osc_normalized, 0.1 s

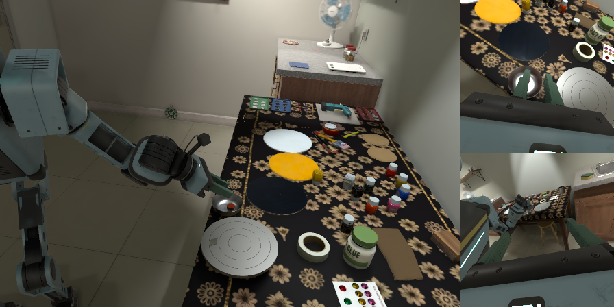R 424 -78 309, 4 98 -17, 99 -7 -13, 110. L 315 653 96, 3 80 -60, 100 -5 -2, 28. Camera 926 412 595, -80 32 -51, 34 94 6

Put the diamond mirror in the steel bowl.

[0.000, 0.000, 0.000, 0.000, 0.000, 0.000, -1.00, 0.071, -0.049, 0.014, -0.004, 0.001, 0.032, 0.50]
